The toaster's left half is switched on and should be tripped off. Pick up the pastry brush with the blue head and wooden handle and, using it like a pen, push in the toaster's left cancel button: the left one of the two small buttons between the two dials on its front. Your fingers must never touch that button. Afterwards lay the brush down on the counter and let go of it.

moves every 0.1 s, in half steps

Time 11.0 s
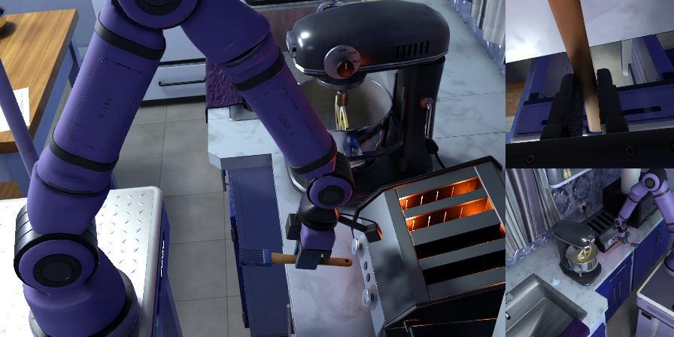C540 R506709432479598500503500400018e462572431

R519504498
R520504502
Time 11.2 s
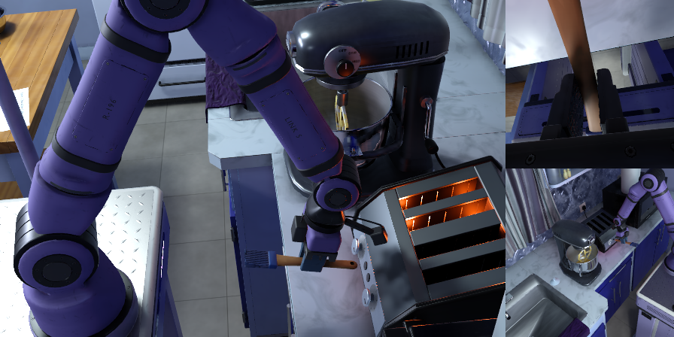C540 R509710431479598500503500400018e464573431

R520504502
R518502502
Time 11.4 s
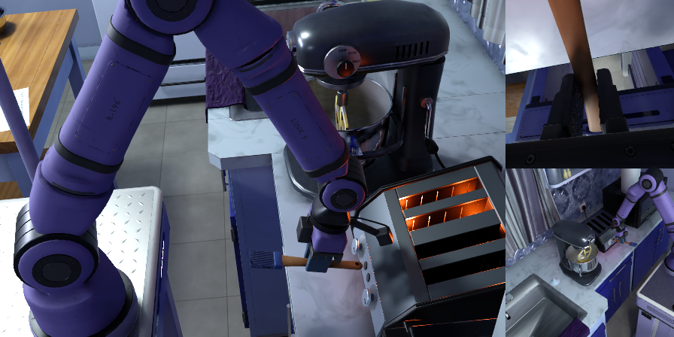C540 R511711431479598500503500400018e466574431

R514502501
R508500500
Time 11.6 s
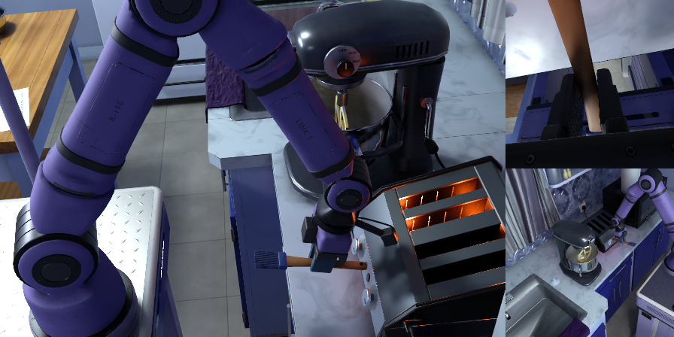C540 R513711431479598500503500400018e467575431

R506500499
hold
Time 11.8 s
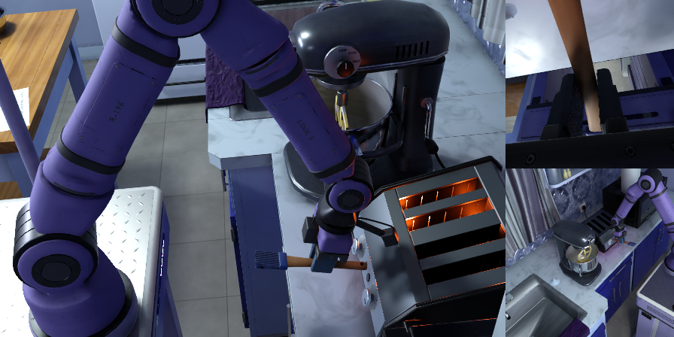C540 R513711431478598500503500400018e467575431

hold
hold
R498496500499500496500
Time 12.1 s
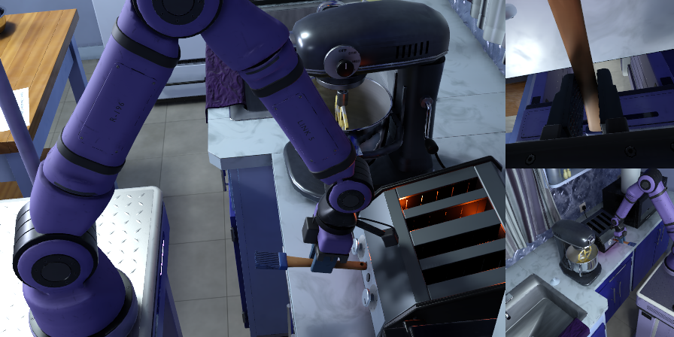C540 R513711431478598500503500400018e467575431

R488494500499498496500
R472490498501494494500
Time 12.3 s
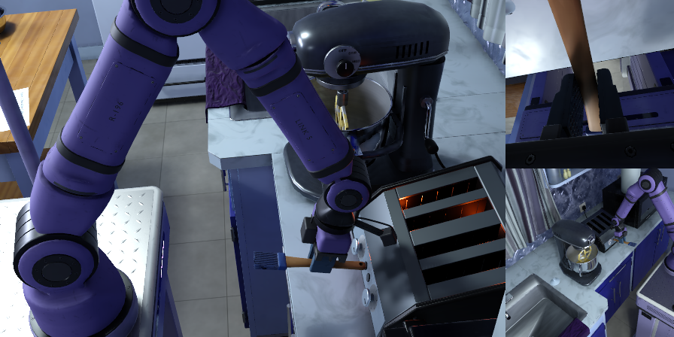C540 R512711431479598499503500400018e466574431

R459488500501488494500
R459492500501482494500
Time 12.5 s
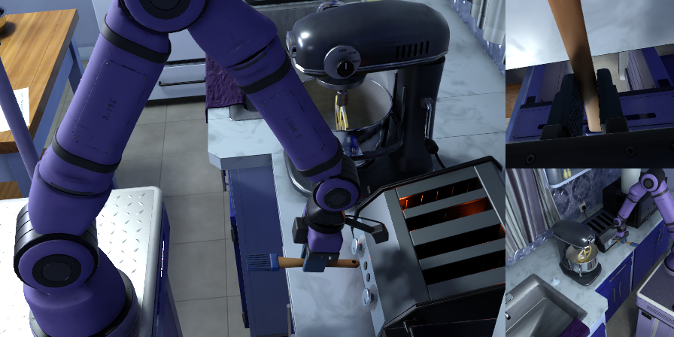C540 R508710431482598499508500400018e462572431

R467500500501476494500
R482506500501470494500
